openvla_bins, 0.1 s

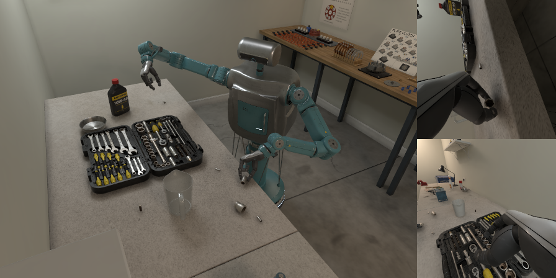R -273 -277 1552, 53 82 20, -50 50 -71, 21, tips 15 22 124, 15 72 125, 6 44 74. L 167 179 1376, -25 96 -13, 94 21 -28, 8, tips 15 -29 124, 15 -62 125, 7 -43 65. Base. Camera 1807, 1 -82 -57

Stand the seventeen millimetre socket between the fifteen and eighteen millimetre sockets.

128 128 128 128 128 128 54 128 128 128 128 128 128 128 128 128 126 122 124 131 126 126 0 128 128 128 128 128 128 128 128 128 128 128 128
